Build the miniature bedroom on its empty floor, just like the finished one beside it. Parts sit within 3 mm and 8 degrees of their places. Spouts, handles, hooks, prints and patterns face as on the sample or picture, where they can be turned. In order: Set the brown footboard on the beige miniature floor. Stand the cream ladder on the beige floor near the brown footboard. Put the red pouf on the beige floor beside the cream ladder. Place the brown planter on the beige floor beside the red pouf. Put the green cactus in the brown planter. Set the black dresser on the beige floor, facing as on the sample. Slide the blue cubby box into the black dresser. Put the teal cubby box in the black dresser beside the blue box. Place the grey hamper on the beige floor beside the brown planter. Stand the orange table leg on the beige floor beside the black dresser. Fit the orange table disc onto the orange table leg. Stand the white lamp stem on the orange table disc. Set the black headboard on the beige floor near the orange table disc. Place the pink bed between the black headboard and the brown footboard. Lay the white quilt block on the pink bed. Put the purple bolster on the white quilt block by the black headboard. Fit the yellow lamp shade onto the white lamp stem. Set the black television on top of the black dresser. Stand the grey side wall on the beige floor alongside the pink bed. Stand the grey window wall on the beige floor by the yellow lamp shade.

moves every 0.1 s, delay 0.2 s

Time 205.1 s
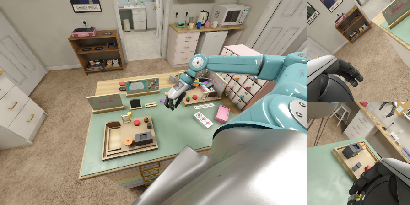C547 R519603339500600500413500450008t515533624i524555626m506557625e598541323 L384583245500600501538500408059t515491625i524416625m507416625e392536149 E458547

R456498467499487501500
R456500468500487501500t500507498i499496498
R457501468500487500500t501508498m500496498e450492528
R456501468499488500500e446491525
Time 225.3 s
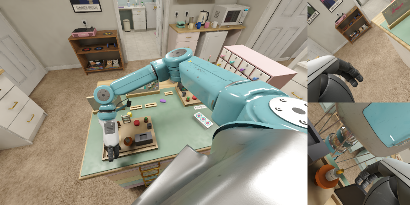C547 R457615295477597490531498405064t515508624i524586625m506586625e521549342 L384584245500600501538500408059t515491625i524416625m507416625e392536149 E458547

R502474501500501500500e505485503
R510474507500505500500e518485506
R519480514500510499500
R527487520500515498500
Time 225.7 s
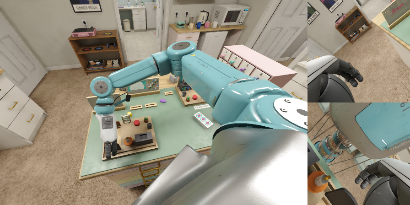C547 R459605296477597491528498404064t515508624i524586625m506586625e525542344 L384583245501600501538500408059t515491625i524416625m507416625e392536149 E458547

R531492524500518498500
R533496525500519498500e550493502
R533497524500519498500
R533498523500519498500
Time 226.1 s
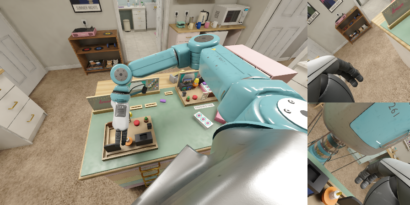C547 R473600308478597498499498400064t515508624i524586625m506586625e545539346 L384584245500600501538500408059t515491625i524416625m507416625e392536149 E458547

R534499523500519497500
R534499523500519497500
R534499522500519498500
R534499521500519498500
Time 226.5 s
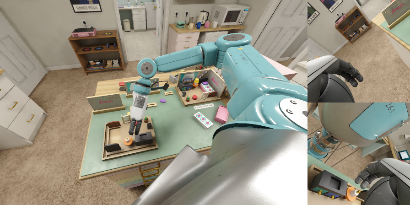C547 R486600317481598503474498403064t515508624i524586625m506586625e567539343 L384584245501600501538500408059t515491625i524416625m507416625e392536149 E458547

R534499520499518498500
R534499520499518498500
R535500519499519498500
R536500518499519498500
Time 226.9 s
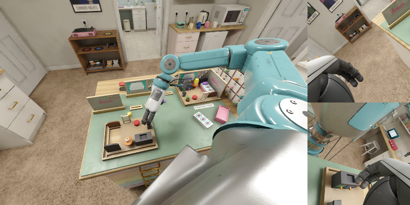C547 R500599326485599507449498414064t515508624i524586625m506586625e586539334 L384584245501600501538500408059t515491625i524416625m507416625e392536149 E458547

R536500517499519498500
R536500516499519498500e529504469
R536500515498519498500e528506467 Le500502500
R536500514498519498500e526506467
